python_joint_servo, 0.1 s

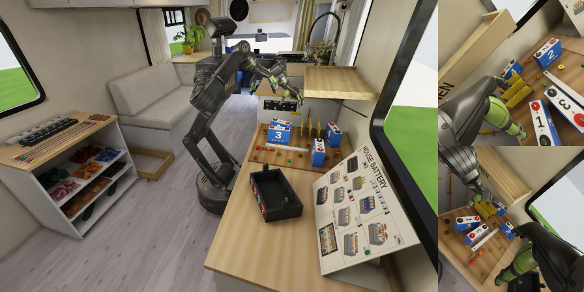R joints 87 63 -47 129 -91 95 -139, 380 -213 382, 0 -1 -100, 92 39 0, 96, tips 15 -12 123, 21 106 124, 4 106 125, -13 107 122, -28 104 102. L joints 85 24 -83 109 51 -92 82, 493 25 225, 0 0 -100, -100 0 0, 96, tips 15 12 123, 24 -105 125, 6 -106 125, -10 -40 67, -22 -38 60. Torso joints 454. Base. Camera 657 -1183 726, -41 72 -56, 89 46 -7
right.servo_j([1.526, 1.098, -0.827, 2.248, -1.586, 1.657, -2.429])
right.gripper.move(0.096)
right.move_thumb(0.015, -0.012, 0.123)
right.move_index(0.021, 0.106, 0.124)
right.move_middle(0.004, 0.106, 0.125)
right.move_ring(-0.013, 0.107, 0.122)
right.move_little(-0.028, 0.104, 0.102)
left.servo_j([1.491, 0.413, -1.451, 1.895, 0.884, -1.601, 1.432])
left.gripper.move(0.096)
left.move_thumb(0.015, 0.012, 0.123)
left.move_index(0.024, -0.105, 0.125)
left.move_middle(0.006, -0.106, 0.125)
left.move_ring(-0.010, -0.040, 0.067)
left.move_little(-0.022, -0.038, 0.060)
torso.move(0.454)
base.move(0.000, 0.000, 0.000)

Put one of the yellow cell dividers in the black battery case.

right.servo_j([1.527, 1.097, -0.827, 2.247, -1.586, 1.657, -2.429])
left.servo_j([1.461, 0.424, -1.471, 1.858, 0.830, -1.560, 1.433])
left.gripper.move(0.077)
left.move_thumb(0.015, -0.002, 0.124)
left.move_index(0.024, -0.090, 0.125)
left.move_middle(0.006, -0.093, 0.125)
left.move_ring(-0.010, -0.040, 0.066)
left.move_little(-0.021, -0.038, 0.060)
